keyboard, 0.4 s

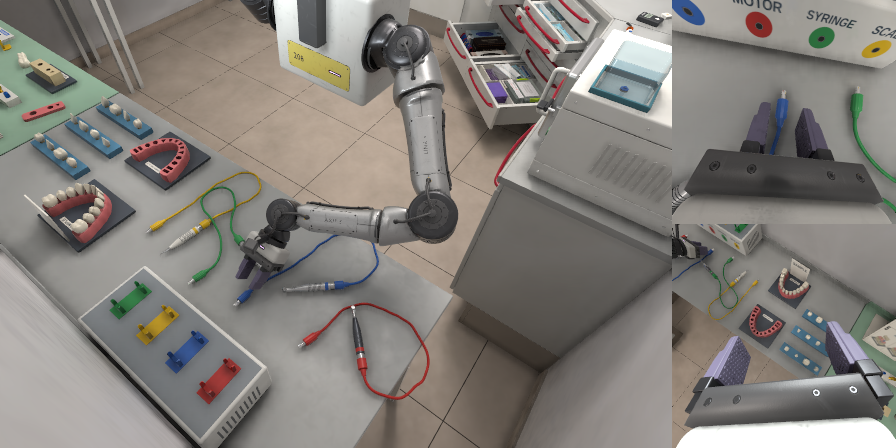R -592 394 1094, -8 67 -74, -98 -19 -6, 94. L -190 835 489, -49 62 -61, -78 0 63, 34. Base. Camera 1688, 1 79 62, 100 -1 0

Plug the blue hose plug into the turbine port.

L> a9 f24 s11
